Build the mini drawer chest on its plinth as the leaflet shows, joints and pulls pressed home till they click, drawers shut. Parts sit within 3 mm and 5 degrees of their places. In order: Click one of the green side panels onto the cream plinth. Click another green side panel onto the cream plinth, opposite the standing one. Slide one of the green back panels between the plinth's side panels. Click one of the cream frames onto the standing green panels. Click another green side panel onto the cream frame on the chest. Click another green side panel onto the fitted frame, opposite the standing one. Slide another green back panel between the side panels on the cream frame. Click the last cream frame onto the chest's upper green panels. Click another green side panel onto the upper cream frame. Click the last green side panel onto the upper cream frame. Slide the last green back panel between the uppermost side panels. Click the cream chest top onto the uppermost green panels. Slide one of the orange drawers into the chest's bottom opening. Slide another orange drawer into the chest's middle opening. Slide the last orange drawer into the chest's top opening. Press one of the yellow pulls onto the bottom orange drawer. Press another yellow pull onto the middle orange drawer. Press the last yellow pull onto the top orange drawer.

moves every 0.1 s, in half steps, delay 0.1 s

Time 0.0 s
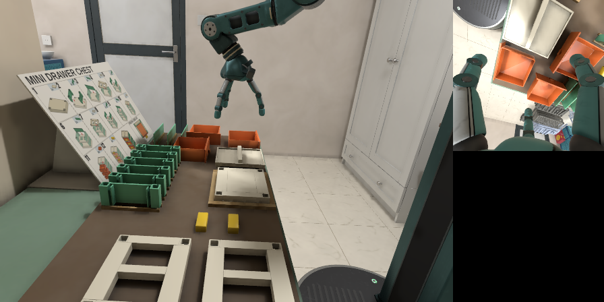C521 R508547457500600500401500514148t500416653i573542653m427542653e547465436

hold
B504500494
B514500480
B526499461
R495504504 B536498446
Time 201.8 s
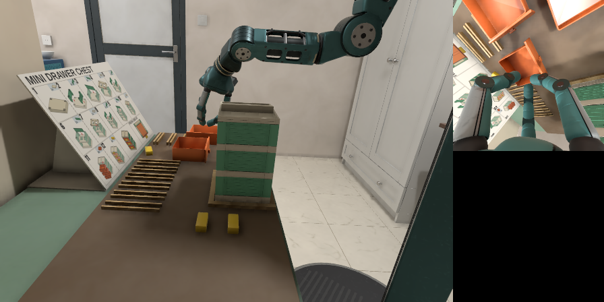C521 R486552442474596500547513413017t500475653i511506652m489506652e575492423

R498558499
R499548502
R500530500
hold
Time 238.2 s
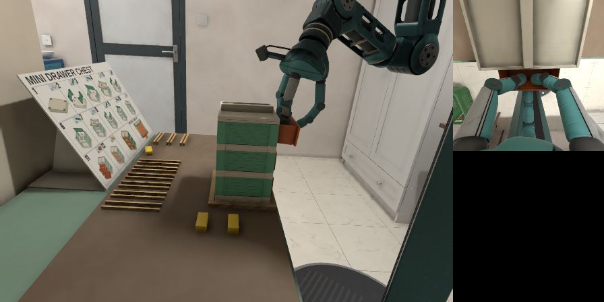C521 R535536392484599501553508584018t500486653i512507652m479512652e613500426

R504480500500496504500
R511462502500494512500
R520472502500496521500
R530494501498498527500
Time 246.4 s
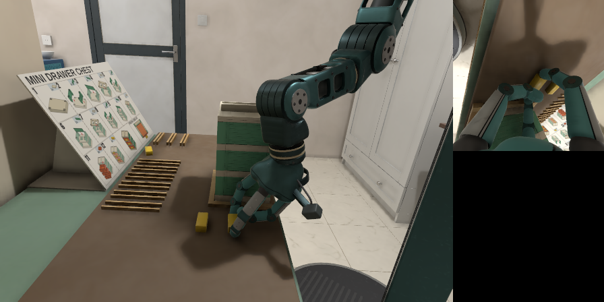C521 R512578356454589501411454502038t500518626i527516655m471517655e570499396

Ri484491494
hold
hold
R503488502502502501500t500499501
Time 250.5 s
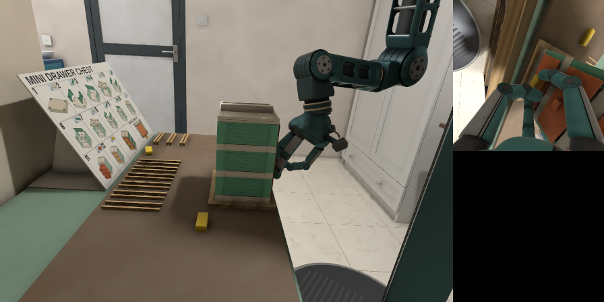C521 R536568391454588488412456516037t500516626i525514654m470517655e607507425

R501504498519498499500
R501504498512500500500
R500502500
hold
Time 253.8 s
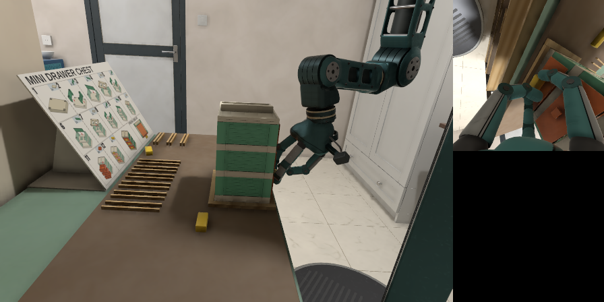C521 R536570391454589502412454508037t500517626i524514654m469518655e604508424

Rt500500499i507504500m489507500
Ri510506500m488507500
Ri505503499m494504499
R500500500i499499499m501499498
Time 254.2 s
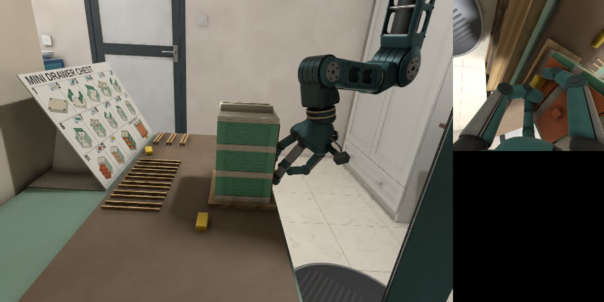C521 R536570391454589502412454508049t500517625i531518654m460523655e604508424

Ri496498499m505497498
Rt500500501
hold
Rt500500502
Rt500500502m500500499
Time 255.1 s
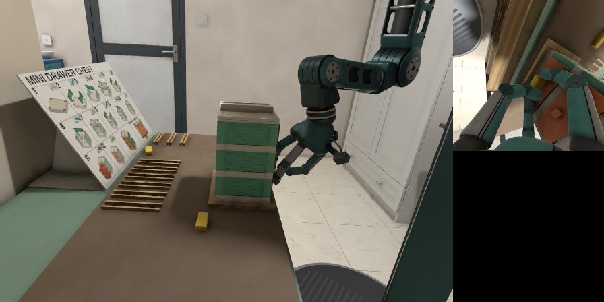C521 R536570391454589502412454508045t500517628i529517653m463521652e604508424

R500486500
R502480501
R505478499t500500499
R519476495502502501500
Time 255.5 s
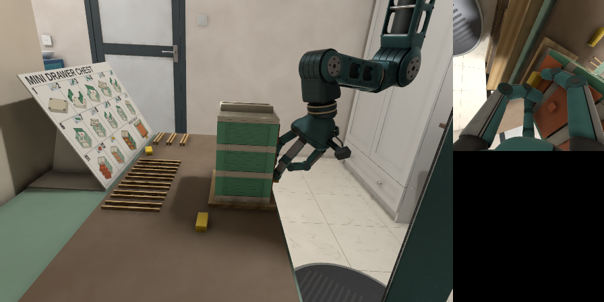C521 R536567391454589502412454508046t500517625i529517653m463521652e604508424

R529476486502506504500
R521482455501518514500t500500501
R506492421498534524500
R490504397487552523500t500500501
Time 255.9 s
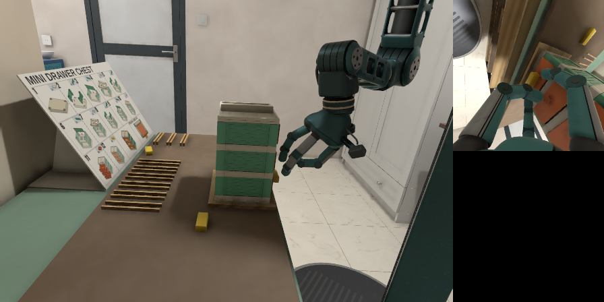C521 R540562384448585508416448516046t500517625i529517653m463521652e605508426

R478512390476556518500t500500501
R467508396477524524500t500500502
R460502408489482528500
R441510422506456522500t500500502
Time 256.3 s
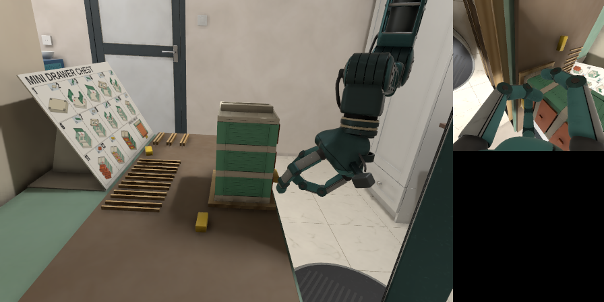C521 R534564363437576513433438542046t500517627i529517653m463521652e597508418

R418522437520448509500
R397528462524458495500t500500498
R385526487519472483500
R386522511514484476500t500500497
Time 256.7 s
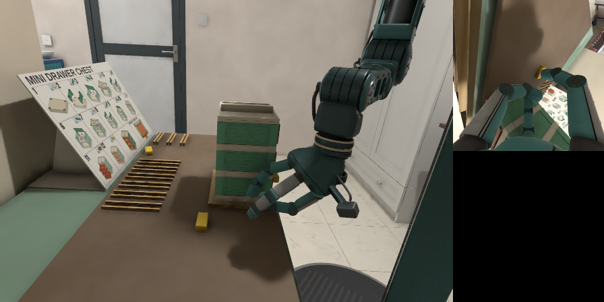C521 R516568352432574501427433511046t500517627i529517653m463521652e586505405

R397518524509490475500
R431518525505494482500
R464520519
R490514510500500496500
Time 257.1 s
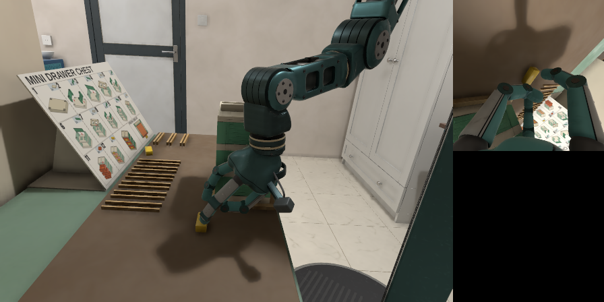C521 R498572355443582501418443502046t500517625i529517653m463521652e566496395

R499504502t500500501
R501500498500500500500
Rt500500501
Rt500500501i504503500m504498500
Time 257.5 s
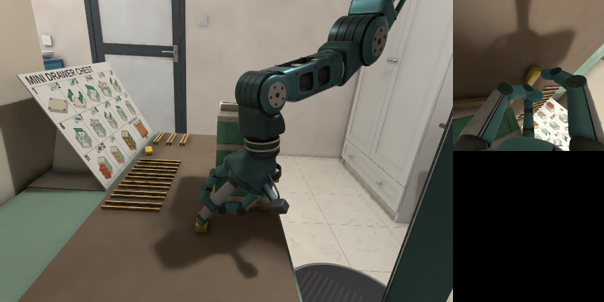C521 R497574356445583501417445502046t500517626i529517653m463521652e564495394

Rt500500502
hold
Rt500500502
Rt500500501
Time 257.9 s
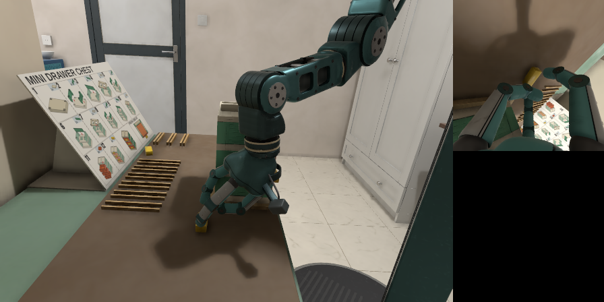C521 R497574356444583501417444502046t500517628i533519653m466520652e564495394

Rt500500498
hold
Rt500500497
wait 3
R500512500
R498524499t500500501
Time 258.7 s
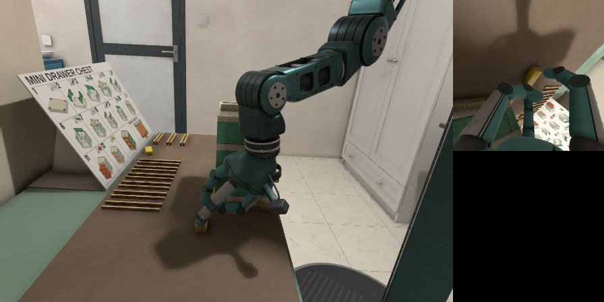C521 R497574356444583501417444502046t500517625i533519653m466519652e564495394

R498526499
R500522500t500500501
R501512498t500500501
Rt500500502
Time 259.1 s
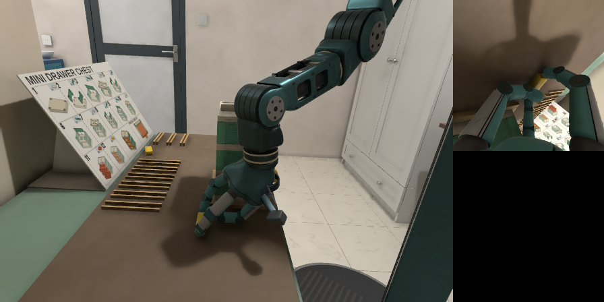C521 R496580356444583501417444502046t500517626i533519653m466519652e561493392

R500500500
Rt500499502
Rt500499500
Rt500500498i491495500m510494500
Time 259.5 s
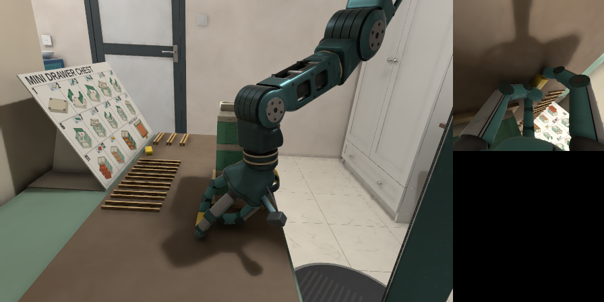C521 R496580356444583501417444502046t500517628i533519653m466519652e561493392

Rt500500497i490494500m509495500
Ri490494500m510495500
Ri489494499m510494500
Rt500500499i488493498m510494499
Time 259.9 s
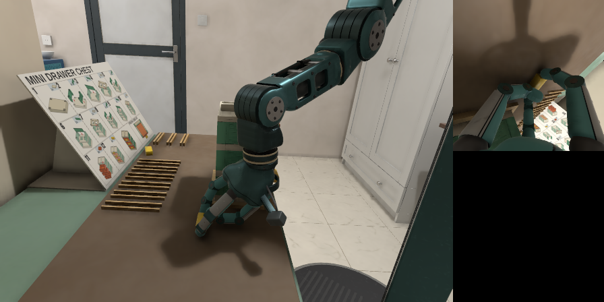C521 R496579356444583501417444502038t500517625i529517654m472516654e561493392

Rm511494498
hold
Rt500500501
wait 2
R502492501t500500501
R507478500500500500500
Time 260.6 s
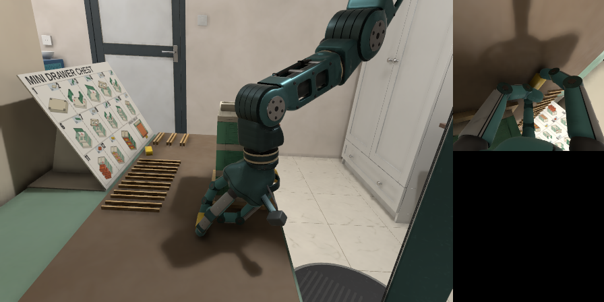C521 R496579356444583501417444502038t500517625i528516655m472516655e561493392

R526470487495502501500
R555470476489504503500
R587474474487500506500
R610476478488492509500
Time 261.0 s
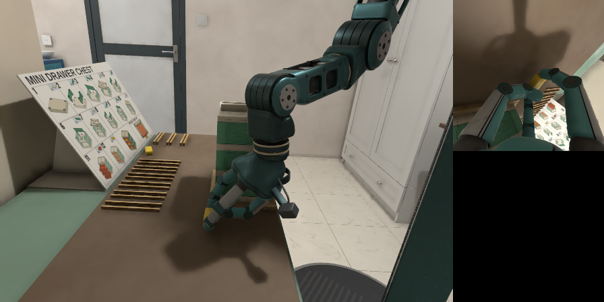C521 R502574353443582499418443505037t500517626i528516655m472516655e569498396

R617474498495476513500
R614466519503460518500
R605456537510450515500
R595446552511452509500
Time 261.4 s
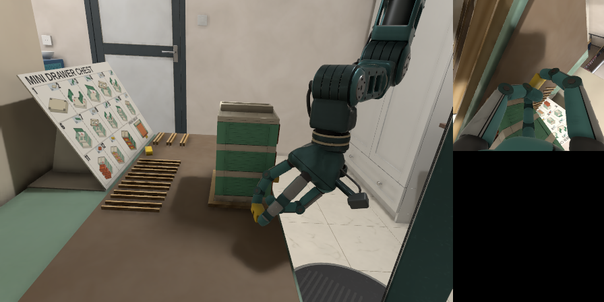C521 R525568352437577486423436494037t500517626i528516655m472516655e590506409

R573442570503472495500
R550444586494496483500
R518452600486518480500
R492462611482530483500
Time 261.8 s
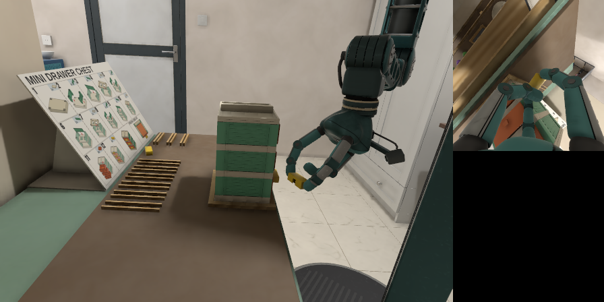C521 R541556365443578475425438478038t500517626i528516655m472516655e603508425

R480472611482538487500
R481482602483538493500
R482500572489528496500
R483516541494518499500
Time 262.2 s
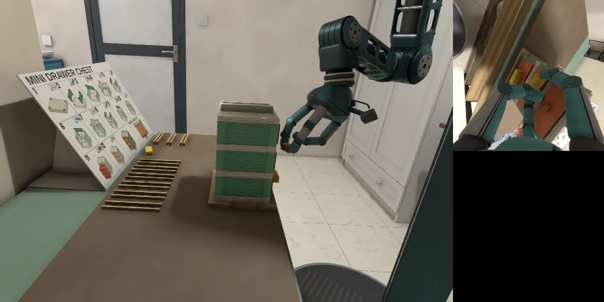C521 R540550385446581477417444502038t500517626i528516655m472516655e615506429

R490518517
R497508505
hold
hold
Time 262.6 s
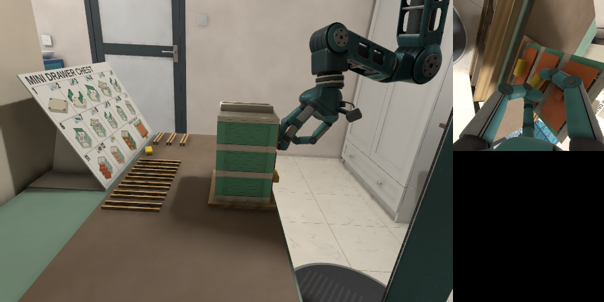C521 R538552393444580479417446513037t500517626i528516655m472516655e617506427

hold
hold
hold
R494500499501504498500
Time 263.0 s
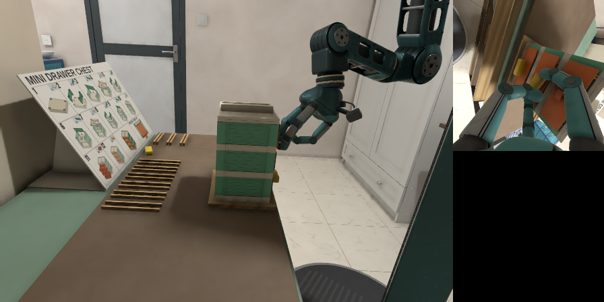C521 R538552393444580479417446513038t500517626i528516655m472516655e617506427

R489498496502506497500
hold
hold
R496502500
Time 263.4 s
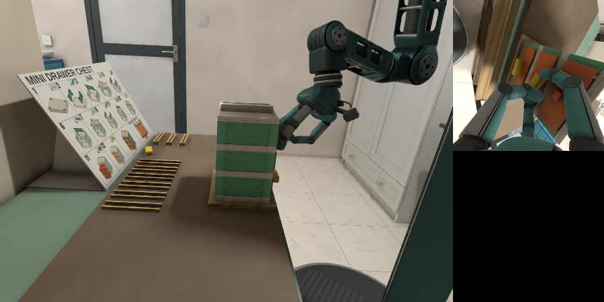C521 R536551393445581482417447515038t500517626i528516655m472516655e615506426

R493502500
R495506501
R498510499
R498508496
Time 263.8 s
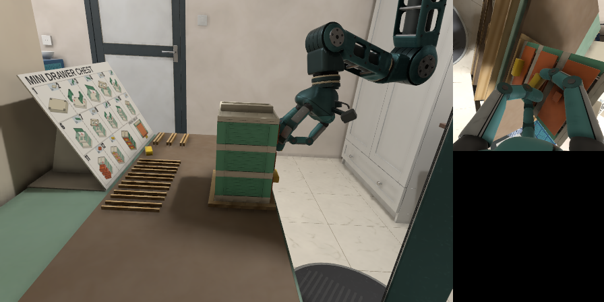C521 R535552393445581481417447515037t500517626i528516655m472516655e614506426

R500502493
R500502493512500500500
R499504495522500501500
R499504495525500501500
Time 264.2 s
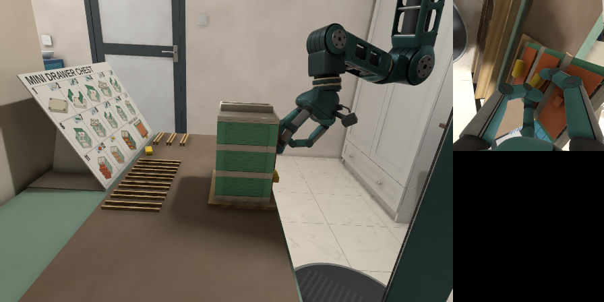C521 R535553392445582486417446512037t500517626i528516655m472516655e613507426

R500502496523500500500
R501502498519500499500
R500504500512500500500
hold
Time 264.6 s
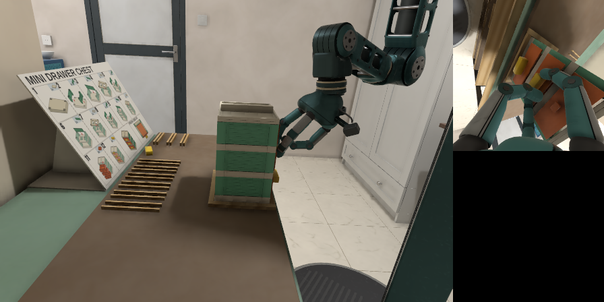C521 R535554391445583499417445504037t500517626i528516655m472516655e608507426

hold
hold
hold
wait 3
R500504500
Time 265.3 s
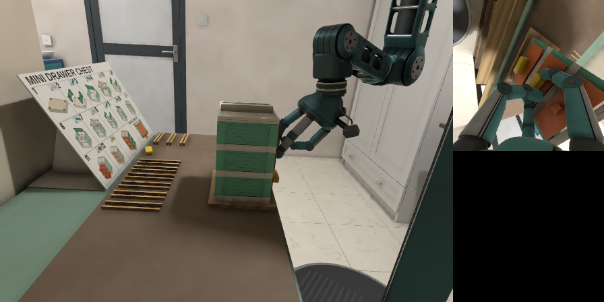C521 R535554392445583500417445503037t500517626i528516655m472516655e608507426

R500510500
R500514500
R500514500
hold
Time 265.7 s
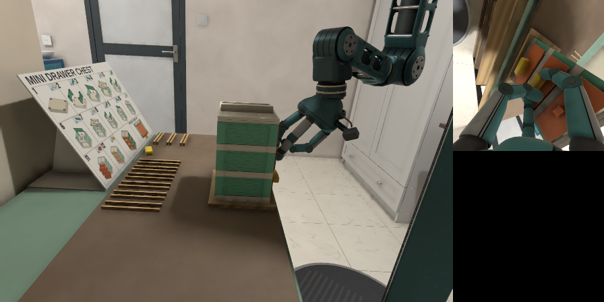C521 R535556392445583500417445503037t500517626i528516655m472516655e608507427

R499508502501500498500
R499502502
R499496502
R497492501
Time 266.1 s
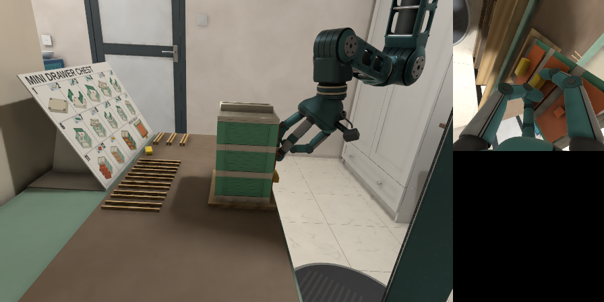C521 R536556392444583500417444503037t500517626i528516655m472516655e608507427

R499492502
R500494500
hold
hold
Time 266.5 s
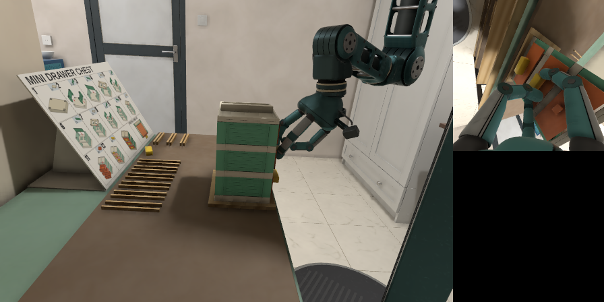C521 R535555392445584500416445503038t500517626i528516655m472516655e608507426

hold
hold
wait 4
R500502500
R500504500
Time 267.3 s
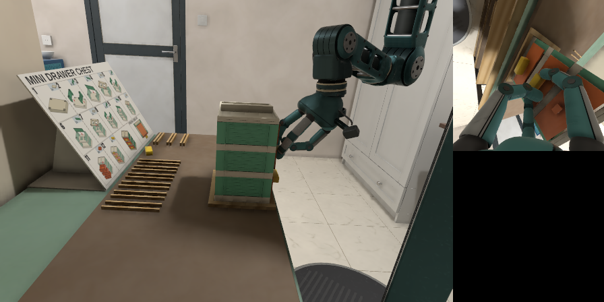C521 R535555392445584500416445503037t500517626i528516655m472516655e608507426

hold
hold
hold
Ri506503500m494503500
Ri509505500m491505500
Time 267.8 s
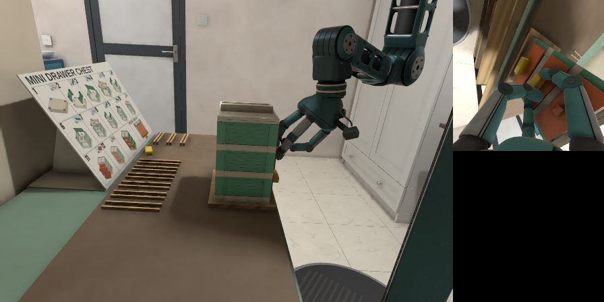C521 R535555392445584500416445503038t500517626i528516655m472516655e608507426

Ri511506500m489506500
Ri505503499m495503499
Rt500500501i500500499m502499499
Rt500500502i495497498m506496498
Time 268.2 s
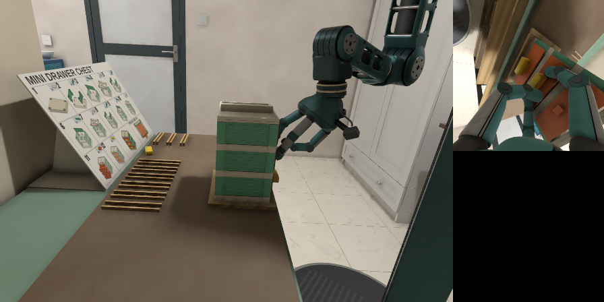C521 R536555392445584500416445503050t500517626i536521654m463521655e608507426

Rm505497499
Ri498499499m502499499
Rt500500498m499501500
Ri502501500
Rt500500498m499501500
Rt500500498m499501499
Rt500500499
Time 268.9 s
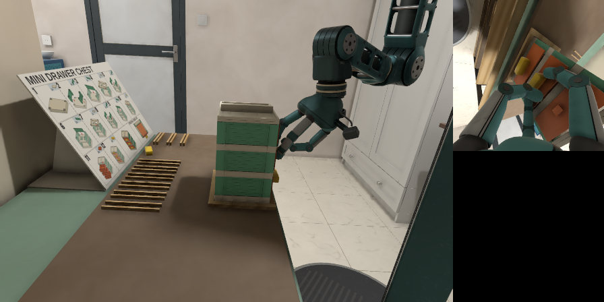C521 R535555392445584500416445503046t500517625i533519653m467519653e608507426

R500494500
R500488500
R502486501
R505488503t500500501
R518492513500496500500
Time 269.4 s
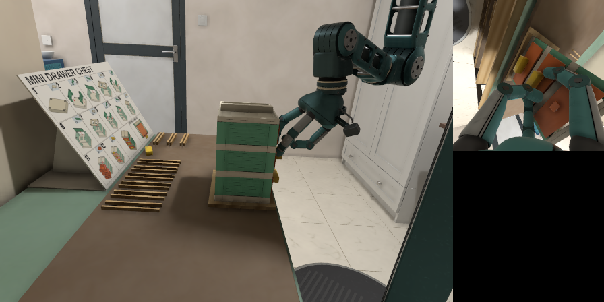C521 R535553392445584500417445503046t500517625i533519653m466519652e608507426

R527492525499490502500t500500501
R521486549497478505500t500500501
R507480568496466507500t500500502
R501480574498460508500
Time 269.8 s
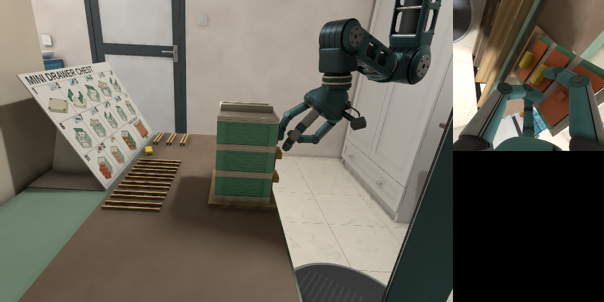C521 R539552395445583496417445499046t500517626i533519653m466519652e615506429

R502482565498458508500
R498488556498454511500t500500498
R490496550501450514500
R474508545505444519500t500500497
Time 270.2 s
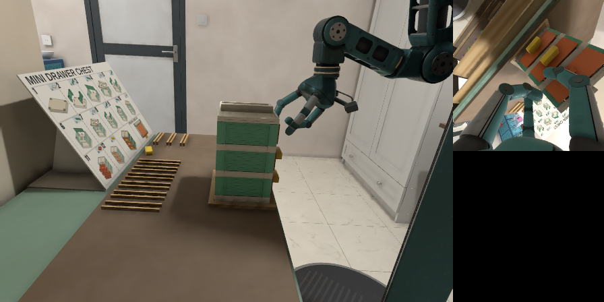C521 R540547411444579474426438473046t500517627i533519653m466519652e624504422

R454518548508438523500
R431530553515432527500
R410534557522428534500
R396530556530424536500
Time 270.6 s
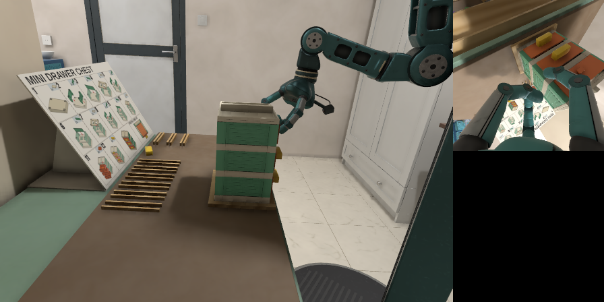C521 R531550420448572454456431443046t500517624i533519653m466519652e615506416

R390520555537424535500t500500501
R390506552546424533500
R393494549553426533500t500500501
R391484546559432529500t500500501
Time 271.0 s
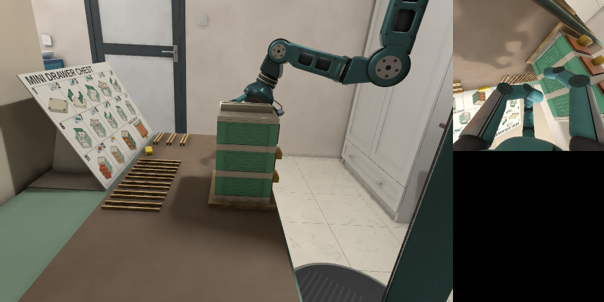C521 R509555432460573446512445417046t500517625i533519653m466519652e595508423

R387482541563440527500t500500502
R381486535558452524500
R378494527549466519500t500499502
R375500516539476516500
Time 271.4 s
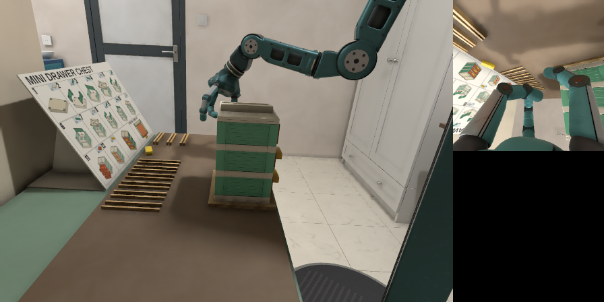C521 R489553442466586461553483417046t500517627i533519653m466519652e578505429

R374504506532482516500t500500498
R378504495526484515500
R392504484520486514500t500501497
R417502476515488511500
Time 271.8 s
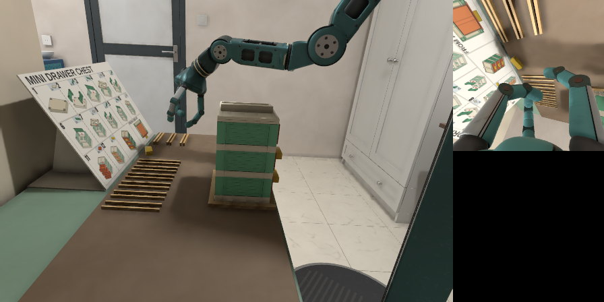C521 R461554447462590480568513428046t500517626i533519653m466519652e559497431

R445500475508490509500t500500499
R471498483503494506500
hold
Rt500500501
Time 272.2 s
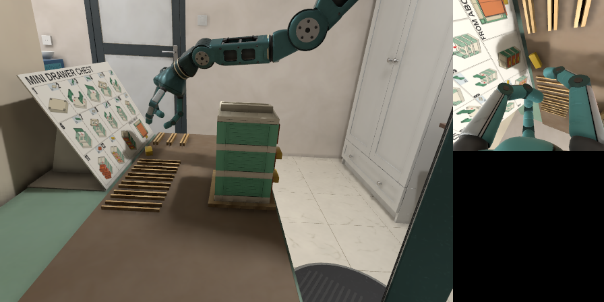C521 R447554444458589484572522434046t500517625i533519653m466519652e547490431

R502500497500500500500
Rt500500501
R500502500t500500501
R500510500t500500502e500508500
